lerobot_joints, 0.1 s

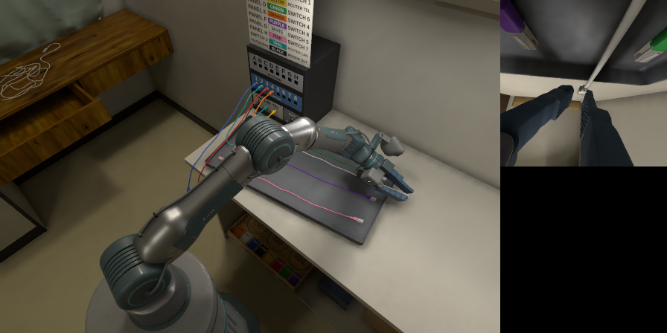R joints 9 63 66 -75 53 131, 773 -311 804, 21 -82 -54, 97 13 19, 19. Torso joints 73. Base. Camera 61 -424 1681, 40 50 -77, 70 -71 -9
{"j1.pos": 8.9, "j2.pos": 63.2, "j3.pos": 66.1, "j4.pos": -75.5, "j5.pos": 53.1, "j6.pos": 130.7, "grip.pos": 21, "t1.pos": 73.0, "forward.pos": 0.0, "left.pos": 0.0, "turn_left.pos": 0.0}

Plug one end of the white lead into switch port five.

{"j1.pos": 9.4, "j2.pos": 64.6, "j3.pos": 60.0, "j4.pos": -64.0, "j5.pos": 55.1, "j6.pos": 118.8, "grip.pos": 21, "t1.pos": 73.0, "forward.pos": 0.2, "left.pos": 0.0, "turn_left.pos": 0.0}
